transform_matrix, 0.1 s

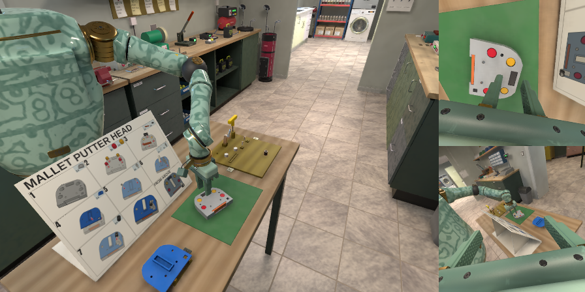R 347 -283 432, 23 94 -26, 95 -28 -14, 110. L 439 333 44, 0 3 -100, -100 -1 0, 33. Base. Camera 939 -11 622, -64 53 -56, 65 76 -1
right matrix: 0.204 0.951 0.232 0.347 0.218 -0.275 0.936 -0.283 0.954 -0.140 -0.264 0.432; gripper: 0.110
left matrix: 0.006 -1.000 0.002 0.439 -0.999 -0.006 0.035 0.333 -0.035 -0.002 -0.999 0.044; gripper: 0.033
base: 0.000 0.000 0.000

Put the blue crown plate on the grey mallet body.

left matrix: -0.144 -0.989 0.031 0.456 -0.988 0.146 0.043 0.305 -0.047 -0.025 -0.999 0.061; gripper: 0.039
